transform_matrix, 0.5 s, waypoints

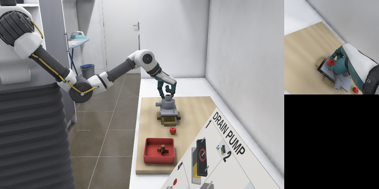R 603 -222 981, 0 1 -100, 98 -22 0, 8, tips 10 30 124, 15 63 125, 6 44 66, -9 40 58, -21 40 53. Base. Camera 79 -1206 1390, 35 87 -33, 92 -38 -3
matrix: 0.220 0.976 0.004 0.603 0.976 -0.220 0.005 -0.222 0.006 0.003 -1.000 0.981; gripper: 0.008; thumb: 0.010 0.030 0.124; index: 0.015 0.063 0.125; middle: 0.006 0.044 0.066; ring: -0.009 0.040 0.058; little: -0.021 0.040 0.053
base: 0.000 0.000 0.000

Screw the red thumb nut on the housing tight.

matrix: 0.238 0.971 0.004 0.602 0.971 -0.238 0.002 -0.224 0.003 0.003 -1.000 0.982; gripper: 0.000; thumb: 0.021 0.061 0.111; index: 0.021 0.034 0.112; middle: 0.007 0.045 0.063; ring: -0.010 0.041 0.056; little: -0.021 0.041 0.051
